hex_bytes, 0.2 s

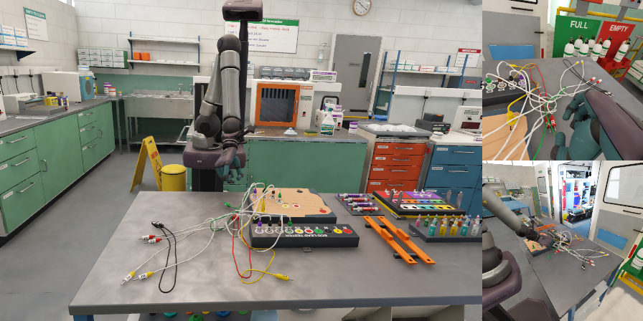R 2 396 985, 38 89 -26, -54 -2 -84, 11, tips 17 28 106, 17 66 108, 6 44 74, -10 40 66, -21 39 60. Base. Camera 506, 1 30 95, 100 -5 0

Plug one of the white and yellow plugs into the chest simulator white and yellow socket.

6267C48656BA862A34E1A800800800800800800800800800800800800800800800800800800
